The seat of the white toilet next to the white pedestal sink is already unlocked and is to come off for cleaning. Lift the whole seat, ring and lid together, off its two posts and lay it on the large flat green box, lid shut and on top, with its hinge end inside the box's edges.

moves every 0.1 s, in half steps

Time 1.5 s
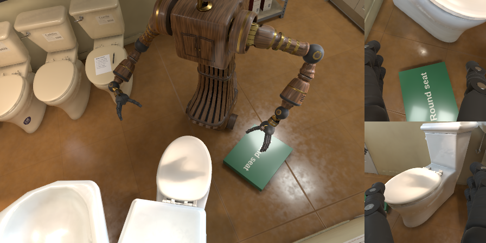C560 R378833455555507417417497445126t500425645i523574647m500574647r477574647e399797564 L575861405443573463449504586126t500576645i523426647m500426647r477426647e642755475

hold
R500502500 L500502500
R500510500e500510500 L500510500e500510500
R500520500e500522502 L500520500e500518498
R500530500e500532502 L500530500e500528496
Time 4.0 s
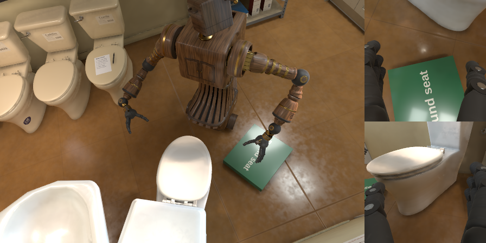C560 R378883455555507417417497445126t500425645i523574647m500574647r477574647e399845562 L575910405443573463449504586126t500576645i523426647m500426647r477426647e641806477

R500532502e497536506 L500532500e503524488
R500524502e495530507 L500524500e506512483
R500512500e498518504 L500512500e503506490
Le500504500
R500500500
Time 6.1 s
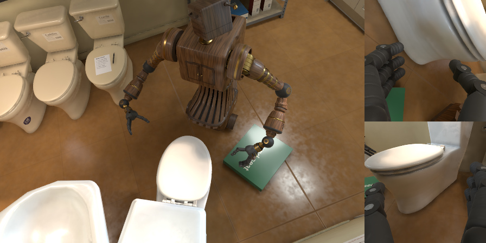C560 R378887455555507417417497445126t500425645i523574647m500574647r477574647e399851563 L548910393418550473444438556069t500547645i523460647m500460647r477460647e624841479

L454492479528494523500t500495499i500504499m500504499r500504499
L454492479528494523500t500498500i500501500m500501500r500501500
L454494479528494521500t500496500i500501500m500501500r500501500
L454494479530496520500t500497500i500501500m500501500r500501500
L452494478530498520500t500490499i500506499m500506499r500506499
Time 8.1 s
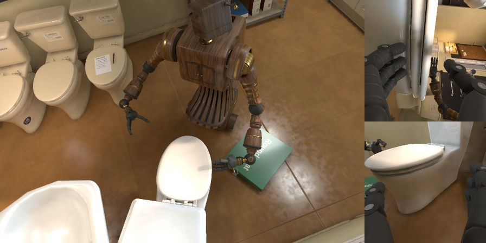C560 R378887455555507417417497445126t500425645i523574647m500574647r477574647e399851563 L510905383401504490496400499059t500539645i523462646m500462646r477462646e584863464

L475498505499500512500
L479498504
L483498504500500502500
L488500503
L490500501
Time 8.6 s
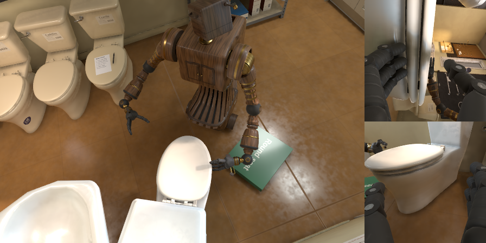C560 R378887455555507417417497445126t500425645i523574647m500574647r477574647e399851563 L506905384401501489499400500058t500539645i523462646m500463646r477463646e580864464

L490498501
L490498501m500498501r500498501
Lr500497501
L490500501500500502500m500497501
L490498501i500499501r500497502
L488490503r500496502
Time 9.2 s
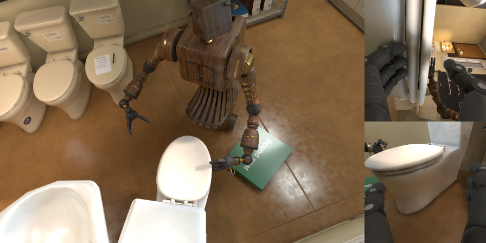C560 R378887455555507417417497445126t500425645i523574647m500574647r477574647e399851563 L506904384401502490498400500059t500539645i523462647m500463646r477463646e580864464

L484482502m500497502
L482478502m500498501
L482476502m500499501
L482474500m500501501
L482476496i500504499m500504500r500503501
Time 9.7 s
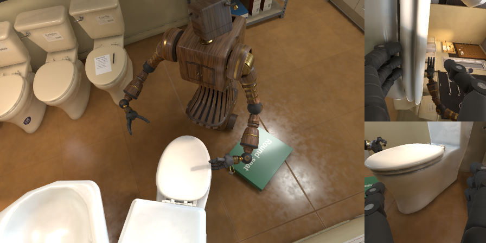C560 R378887455555507417417497445126t500425645i523574647m500574647r477574647e399851563 L505901385401503490497400500067t500539645i523456647m500455647r477455647e582864466

L482480480i500507499m500507500r500506501
L482482462i500509499m500509500r500509500
L485486452i500511500m500510500r500510500
L487488454i500511499m500511499r500510499
L489488471i500511499m500511499r500510499
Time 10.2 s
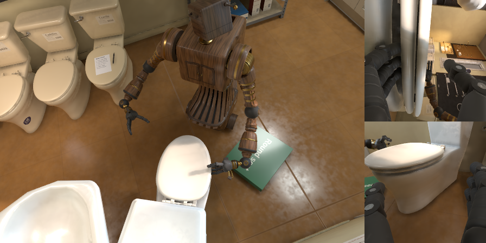C560 R378887455555507417417497445126t500425645i523574647m500574647r477574647e399851563 L502900376401502490498400499063t500539645i523459646m500459647r477459647e577863459

Li500511499m500510499r500509499
L495488493m500509499r500509499
Li500509500m500509499
L493488493i500509500r500508499
L485486486498500496500r500508499
L474486481499500488500
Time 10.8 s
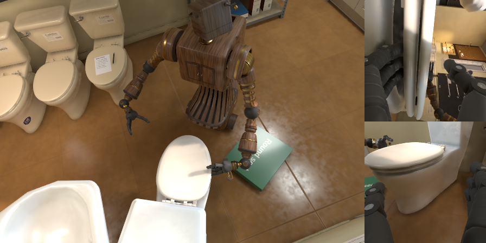C560 R378887455555507417417497445126t500425645i523574647m500574647r477574647e399851563 L500900374401506490494400498059t500539645i523463647m500463647r477463647e576862457

L464488478498500484500
L458488479498500482500
L456488481500498482500i500506499r500505499
L456488481500498484500
L458488481499500492500i500505499m500505499
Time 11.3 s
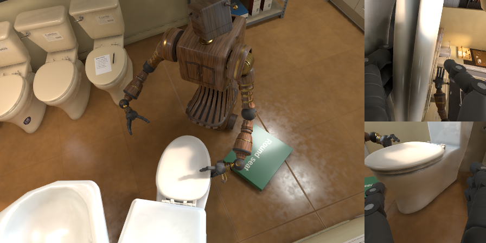C560 R378887455555507417417497445126t500425645i523574647m500574647r477574647e399851563 L490900370403524490477403497059t500539645i523464647m500463646r477462646e571862455

L462488484r500505500
L471486491497500510500i500505500m500505500
L476484497496498518500i500504500
L480482498496498518500
L478480499498500518500m500505500
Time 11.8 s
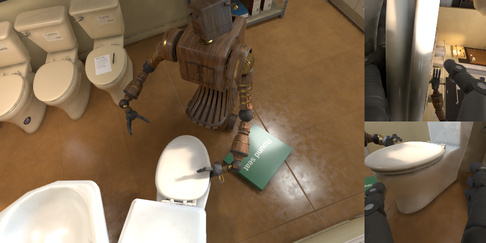C560 R378887455555507417417497445126t500425645i523574647m500574647r477574647e399851563 L486900369402515490485401498060t500539645i523462647m500462647r477461646e566862453

L478482499498500516500
L480482500496498514500i500505499
L484484500497498510500
Li500505499
L488486499m500506499
hold
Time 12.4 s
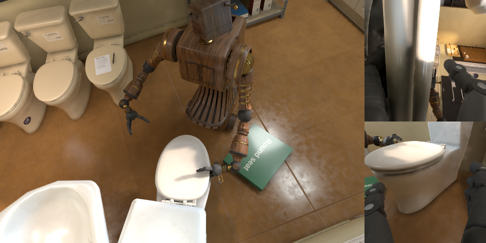C560 R378887455555507417417497445126t500425645i523574647m500574647r477574647e399851564 L485899369401509490491400500060t500539645i523461646m500461647r477463647e564862452

L490486499
L500488502494500503500
L507490505490500501500i500506500r500505500
L508490503490500499500m500507499
L506488503492500499500
L504484502494500499500i500509499m500508499
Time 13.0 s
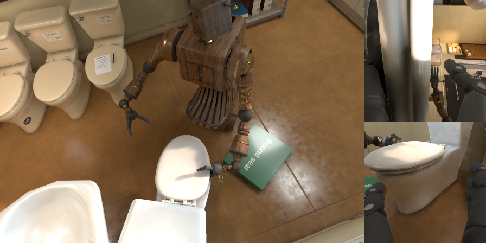C560 R378887455555507417417497445126t500425645i523574647m500574647r477574647e399851563 L486899370401508490491401506062t500539645i523459647m500460647r477463647e565862453

L502480502496500498500i500510499m500509499r500504499
L500476502496500496500i500511499
L500472502496502496500i500512499m500510499
L498470502495502493500i500513499
L498468502495500493500m500511499
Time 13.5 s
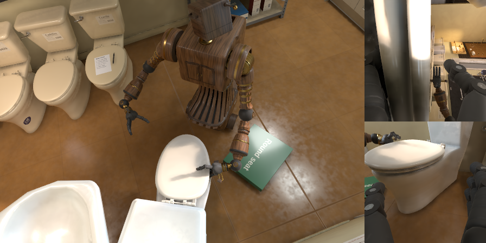C560 R378887455555507417417497445126t500425645i523574647m500574647r477574647e399851563 L485895370401512490487401510061t500539645i523459647m500460647r477462647e567863455

L496466502495500493500i500513499r500504499
L496468502497500494500i500513498
L494466501497500494500i500513498
L494466501497500492500i500513498m500510498r500503499
L494466501499500492500i500513498
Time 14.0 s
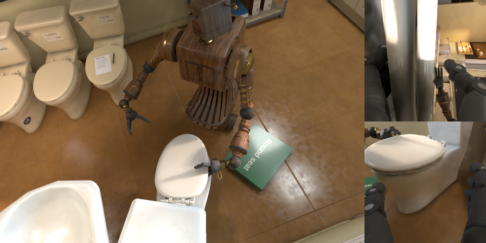C560 R378887455555507417417497445126t500425645i523574647m500574647r477574647e399851563 L484889371402518489481402512060t500539645i523461647m500462647r477463647e569864457

L494470501499500492500t500496500i500506499m500505499r500502500
L494472501499502494500t500495500i500501500m500501500r500501500
L494474499499502494500t500495500i500499500m500501500r500501500
L494480499498500496500t500495500i500501500m500501500r500501500
L496484502498500498500t500495500i500501500m500501500r500501500
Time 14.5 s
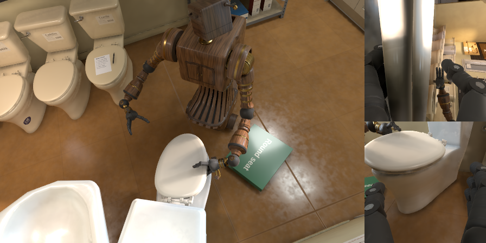C560 R378887455555507417417497445126t500425645i523574647m500574647r477574647e399851563 L482883371404524490474404512060t500535645i523456647m500457647r477458647e569863457

L496486504498500498500t500495500i500501500m500501500r500501500
L496486502t500495500i500500499m500501500r500500499
L498488502500500498500t500495500i500500499m500501500r500500499
L498492500500500496500t500495500i500501500m500501500r500501500
L498492500t500495500i500501501m500501500r500501501
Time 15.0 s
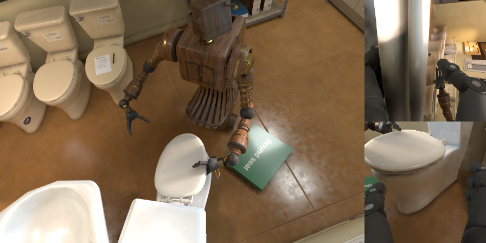C560 R378887455555507417417497445126t500425645i523574647m500574647r477574647e399851563 L481881371404526490473404512057t500528645i523452646m500453647r477454646e569863457

L498492502t500495500m500501500
L498492502t500495500i500501500m500501500r500501500
L498492502500500496500t500495500i500500499m500501500r500501500
L498492500t500495500i500500499m500501500r500501500
L498492500t500495500i500501500m500501500r500501500
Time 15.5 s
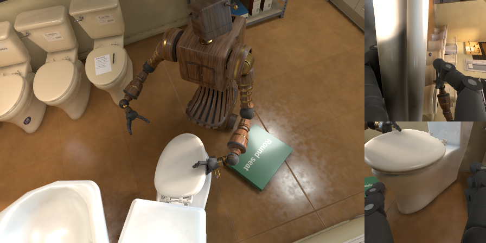C560 R378887455555507417417497445126t500425645i523574647m500574647r477574647e399851563 L481880371404526490473405512052t500521645i523451646m500451647r477451646e569863456

L498492502500498496500t500495500i500501501m500501500
L496492502t500495500m500501500
L496494502500500496500t500495500i500501500m500501500r500502501
L498494500t500495500i500500499m500501500
L498492500500500496500t500495500i500500499r500502501
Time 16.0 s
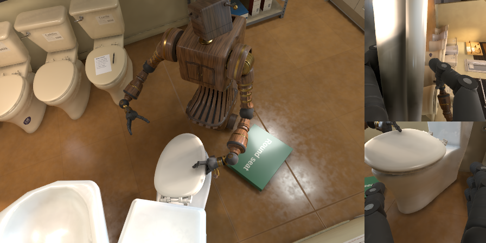C560 R378887455555507417417497445126t500425645i523574647m500574647r477574647e399851563 L480879371404527490472405513046t500514645i523450646m500450646r477449646e568863457

Lt500495500i500500501m500501500r500501500
L496494502t500495500i500501501m500501500
L496494502500498496500t500495500m500501500
L498492502t500498499i500502500m500502500r500503501
L498492502500500496500t500496498i500504500m500504501r500505501
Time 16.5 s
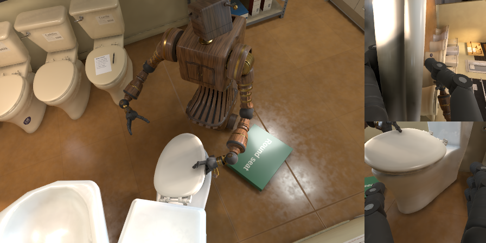C560 R378887455555507417417497445126t500425645i523574647m500574647r477574647e399851563 L480878371405528489471405513041t500508645i523449647m500449646r477448646e568864457

hold
L496494500500500496500m500504500
L496492502m500504500
Lt500499499
Lt500498498i500504500m500505500r500505500
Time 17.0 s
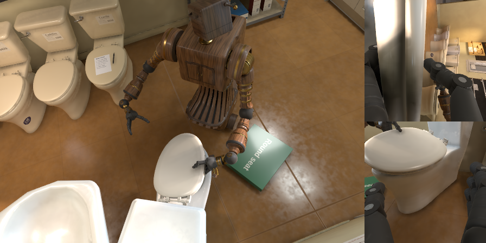C560 R378887455555507417417497445126t500425645i523574647m500574647r477574647e399851563 L479877371405529489470406513038t500505643i523449647m500450647r477449646e568863456

L500496500t500497498i500505500
Lm500506500r500506500
Lt500497498i500506500r500506501
L500492502t500496498m500507500r500507501
L502476502504498498500t500495498i500506500
L502458502508498501500i500507500m500508500
L498444502510498503500t500495497m500509500r500509500
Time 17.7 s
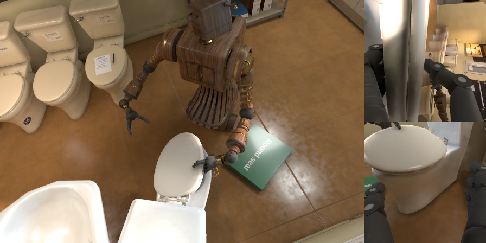C560 R378887455555507417417497445126t500425645i523574647m500574647r477574647e399851563 L479872371405529490470405508038t500504642i523449647m500448646r477447647e568863456

L492434501512496503500t500495497i500508500m500511500r500512500
L488428503512496503500t500494497i500508500r500514500
L481432504511498505500m500512500r500516500
L477444505510498503500t500493497r500517500
L477454507506498503500t500492496m500513500r500518500
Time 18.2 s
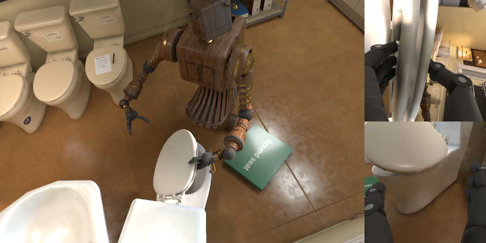C560 R378887455555507417417497445126t500425645i523574647m500574647r477574647e399851563 L473857372404527490473404498038t500505643i523452647m500449646r477445646e565862453

L479456508t500491495r500519500
L483456510t500489494i500506500m500514500r500520500
L489456511i500507500
L491454511t500488493i500508500m500515500
L495452509t500487493i500509500r500521500
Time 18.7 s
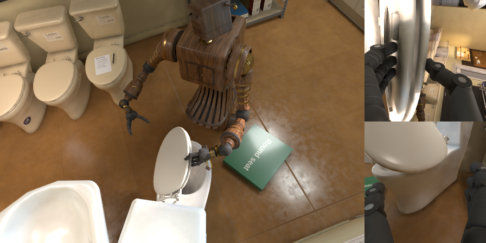C560 R378887455555507417417497445126t500425645i523574647m500574647r477574647e399851563 L469846374404527490473404498039t500505643i523452646m500448646r477445646e561862452

L497450510t500487492m500516500
L499448512
L501450512t500489494i500510500m500513500r500516500
L499460510t500495500
L499466508t500501503i500503500m500502500
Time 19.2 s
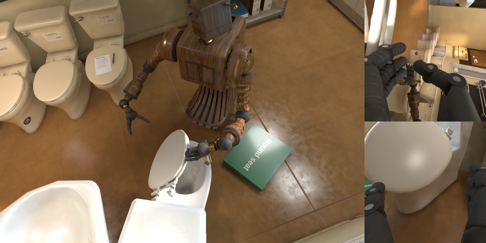C560 R378887455555507417417497445126t500425645i523574647m500574647r477574647e399851563 L469834377404526490474403498010t500491636i523463646m500464647r477462646e560860449

L502484504t500502503i500503500m500503500r500505500
Lt500514508i500505500m500505500r500504500
L500500500m500505500r500505500
Li500505500m500505500r500505500
Li500505500m500505500r500505500
